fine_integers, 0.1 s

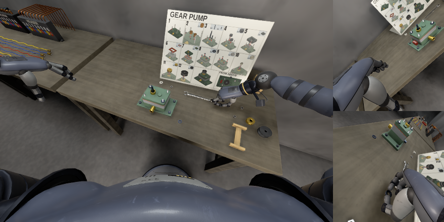R 486 -284 875, 0 1 -100, 21 98 1, 6, tips 18 32 106, 18 61 108, 6 45 64, -10 41 58, -22 41 53. L 400 399 1093, 0 0 -100, -87 50 0, 96, tips 15 12 123, 21 -106 124, 4 -106 125, -13 -107 122, -28 -104 102. Base. Head 1 58. Camera 119 1 1405, 52 1 -85, 2 -100 0
48619,-28363,87507,-3366,-31228,-117,573,1795,3194,10648,1791,6082,10824,643,4453,6403,-1015,4149,5764,-2153,4115,5250,40030,39883,109308,-15758,27176,-45,9600,1510,1201,12308,2107,-10566,12423,402,-10620,12530,-1251,-10690,12154,-2811,-10437,10222,0,0,0,225,10188

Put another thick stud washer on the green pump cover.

49065,-24824,88796,-4327,-31173,-408,0,1745,3349,10560,1920,5650,10635,643,4456,6389,-1041,4173,5722,-2069,4025,5319,40027,39928,109287,-15759,27177,-50,9600,1509,1201,12308,2107,-10565,12424,401,-10619,12530,-1251,-10691,12154,-2811,-10437,10222,12,1,-4,225,10188
